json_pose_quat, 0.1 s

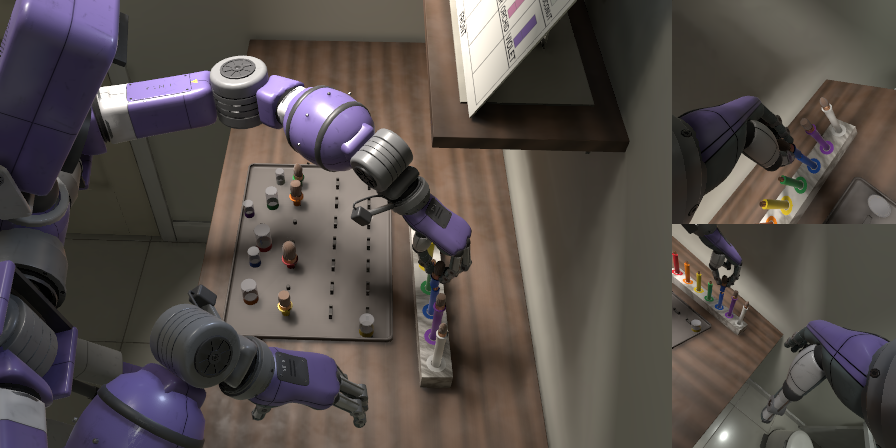R 430 -301 262, 0 0 -100, 100 -1 0, 96, tips 15 -12 123, 21 106 124, 4 106 125, -13 107 122. L 664 -50 156, 4 0 -100, -84 55 -4, 10, tips 15 -32 124, 24 -57 126, 7 -57 126, -10 -43 56. Base. Camera 422 -679 1055, 8 64 -77, 99 -14 -1
{"right": {"position": [0.430, -0.301, 0.262], "rotation": [0.000, 0.709, 0.705, -0.003], "gripper": 0.096, "thumb": [0.015, -0.012, 0.123], "index": [0.021, 0.106, 0.124], "middle": [0.004, 0.106, 0.125], "ring": [-0.013, 0.107, 0.122]}, "left": {"position": [0.664, -0.050, 0.156], "rotation": [0.019, -0.477, 0.879, -0.012], "gripper": 0.010, "thumb": [0.015, -0.032, 0.124], "index": [0.024, -0.057, 0.126], "middle": [0.007, -0.057, 0.126], "ring": [-0.010, -0.043, 0.056]}, "base": [0.000, 0.000, 0.000]}

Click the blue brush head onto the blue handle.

{"right": {"position": [0.430, -0.300, 0.262]}, "left": {"position": [0.665, -0.050, 0.156], "rotation": [0.021, -0.480, 0.877, -0.014], "gripper": 0.000, "thumb": [0.016, -0.044, 0.120], "index": [0.022, -0.050, 0.123], "middle": [0.006, -0.049, 0.122], "ring": [-0.010, -0.042, 0.056]}}
